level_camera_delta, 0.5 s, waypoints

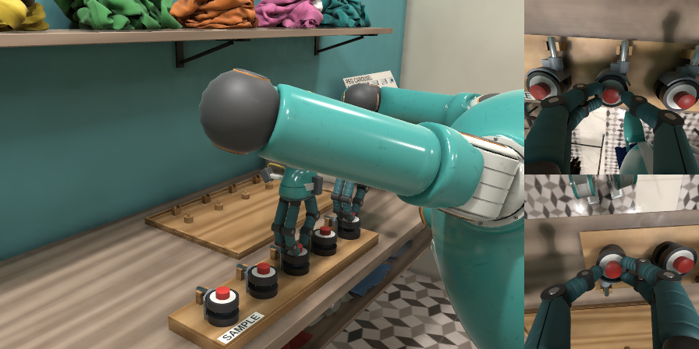R 192 386 975, -3 100 -3, -62 -4 -78, 23, tips 0 -20 146, 12 20 147, -12 20 147. L 67 387 818, -2 100 -3, 62 4 78, 24, tips 0 21 145, 12 -20 147, -12 -20 147. Base. Camera 468, 0 30 95, 100 -1 0

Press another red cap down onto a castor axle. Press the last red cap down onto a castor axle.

R500500500500500500477t500507498i500492499m500492499 L500500500500500500478t500497500i500507500m500508500
